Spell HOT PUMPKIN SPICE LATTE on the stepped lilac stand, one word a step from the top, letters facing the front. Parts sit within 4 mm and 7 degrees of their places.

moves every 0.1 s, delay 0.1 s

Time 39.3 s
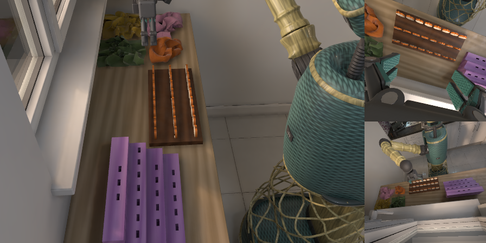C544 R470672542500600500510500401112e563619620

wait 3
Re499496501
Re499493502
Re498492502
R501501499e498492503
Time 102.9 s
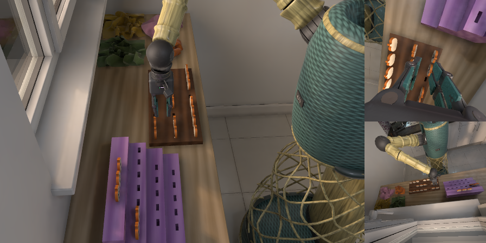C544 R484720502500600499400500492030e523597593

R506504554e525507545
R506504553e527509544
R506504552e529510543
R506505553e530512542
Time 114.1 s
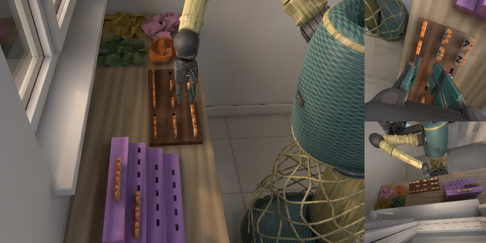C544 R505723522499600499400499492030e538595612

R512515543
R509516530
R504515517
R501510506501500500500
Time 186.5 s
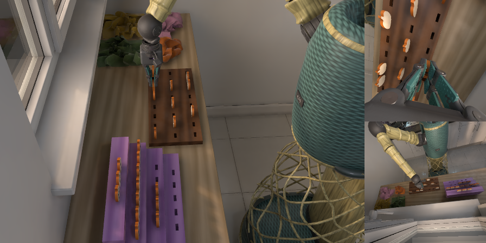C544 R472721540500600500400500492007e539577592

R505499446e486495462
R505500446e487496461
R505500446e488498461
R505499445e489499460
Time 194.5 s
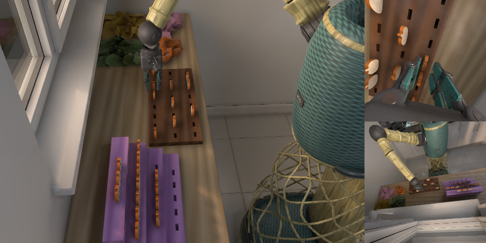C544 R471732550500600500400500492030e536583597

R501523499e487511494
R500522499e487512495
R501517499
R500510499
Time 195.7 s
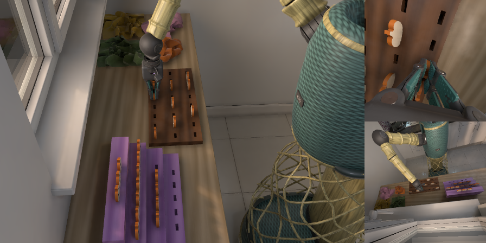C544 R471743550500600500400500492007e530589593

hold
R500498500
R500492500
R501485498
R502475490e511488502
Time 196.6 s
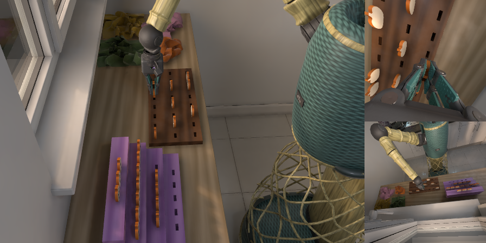C544 R472730541500600500400500492007e534581591

R505493445e490492462
R506495446e490495462
R506495446e490496462
R505495445e491497461
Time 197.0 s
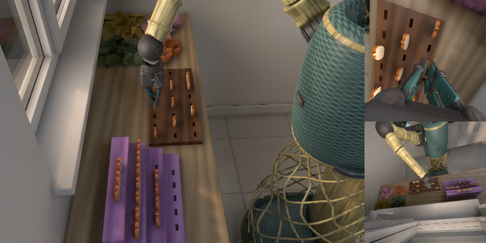C544 R474726515500600500400500492007e530577574

R505495445e492498461
R505496445e493499461
R505495445e494500461
R505495445e495501462
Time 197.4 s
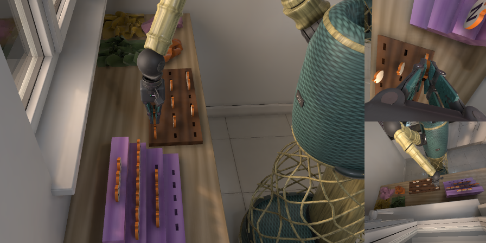C544 R476724491500600500400500492007e526576556

R505495446e495502462
R506497446500501500500e496503462
R505498446e496505461
R505502448e496508462
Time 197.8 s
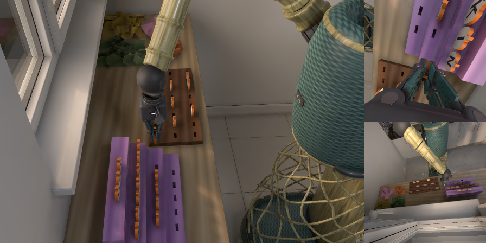C544 R479722467500600501400500493007e524577539

R505505453e496509465
R504510467e496510473
R501512481e495509483
R500511492
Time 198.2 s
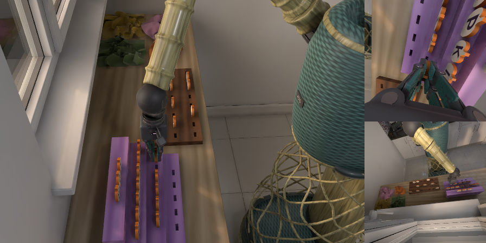C544 R480725450500600501400500493007e522581523

R500506498
R500503501
hold
hold
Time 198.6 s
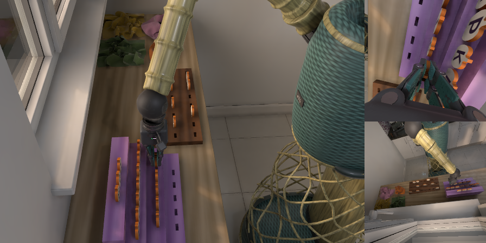C544 R480728449500600500400500493007e521583521

R500500500
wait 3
R500501500
R501502500
R501503500
R501503500
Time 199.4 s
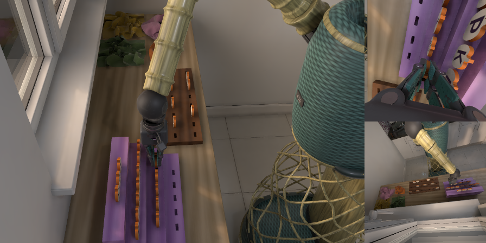C544 R480729449500600500400500493007e521583521

R500504500
R500504500
R500505499
R500505500
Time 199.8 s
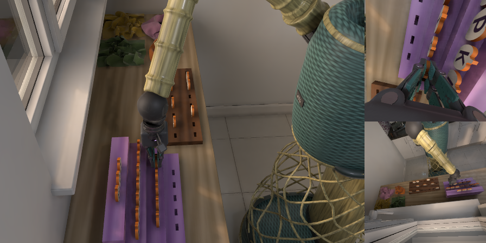C544 R480730449500600500400500493007e520584520

R501505500
R501505500
R500505500
R500505500
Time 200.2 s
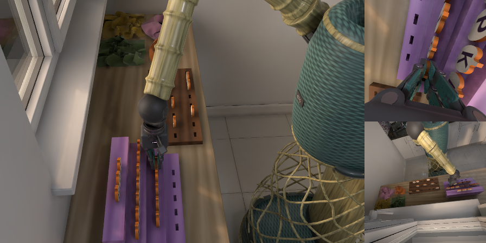C544 R480733449500600500400500493007e520585518

hold
hold
hold
R501500500500500500514
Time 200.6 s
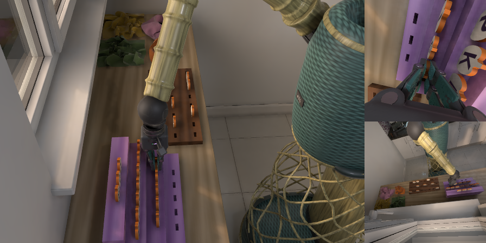C544 R480734449500600500400500493007e519585518

hold
hold
R500500500
R500494500
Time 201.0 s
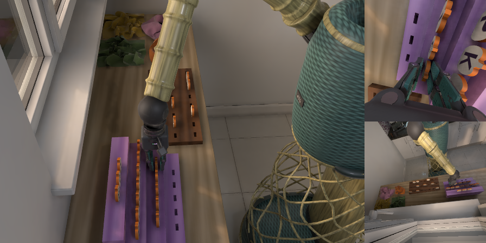C544 R480734449500600500400500493021e519585518

R500484500e504493509
R500473501e507487514
R501467503e511483517
R503469514e512481522
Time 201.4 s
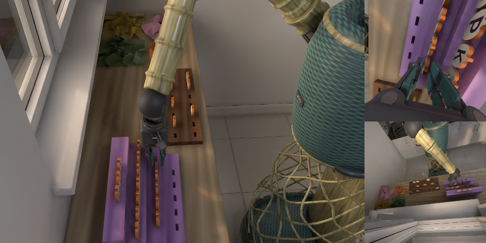C544 R480726449500600500400500493021e521582521

R507479533e512481532
R509489547500500500509e511483538
R510496554e511486540
R510501554e510489539
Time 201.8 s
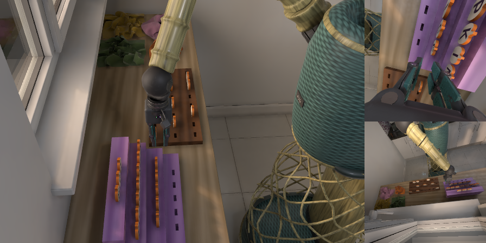C544 R483718464500600500400500493030e527574534

R510503554e510490538
R511503555e511491537
R511503555e512492537
R511504555e513494537
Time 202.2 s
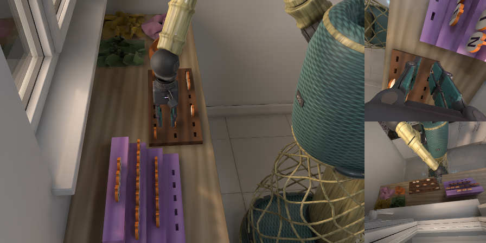C544 R488719488500600499400500493030e532570551

R511504554e514495538
R510503554
R510503555
R510503555e517499540
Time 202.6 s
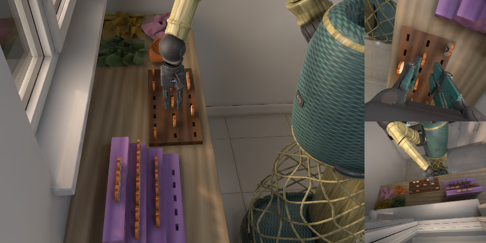C544 R493721512500600499400500493030e538567567

R510503554e517501543
R511504555
R510504555501499500500
R511503554e523504540
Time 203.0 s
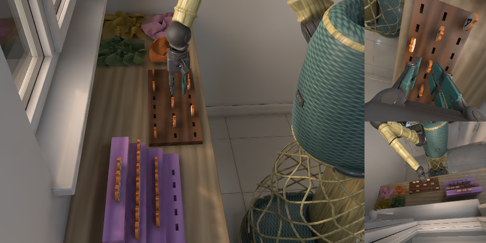C544 R498723536500600499400500493030e546567585

R510502554
R510504555e526506539
R510505555e526508538
R509507552501500499500
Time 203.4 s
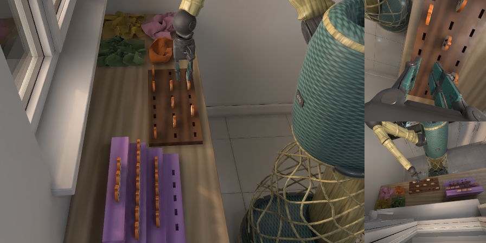C544 R502724559500600499400499492030e557569603

R508509549
R507513539e512509520
R504515525
R502513513
